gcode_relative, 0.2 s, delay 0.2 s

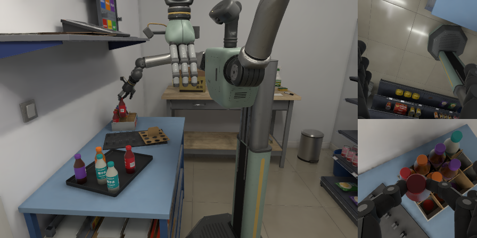R 627 -594 247, 51 -40 -76, -61 -79 0, 20, tips 0 -21 145, 23 78 145, 0 17 146, -23 79 145. L 386 455 542, 0 0 -100, 0 -100 0, 126, tips 0 76 145, 23 -74 147, 0 -74 147, -23 -74 147. Base. Camera 504 1093 636, -16 -93 -32, -98 18 -1

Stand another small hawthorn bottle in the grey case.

T1 G91 G1 X0.0 Y0.0 Z0.0 A0.0 B0.0 C0.0 S5.3
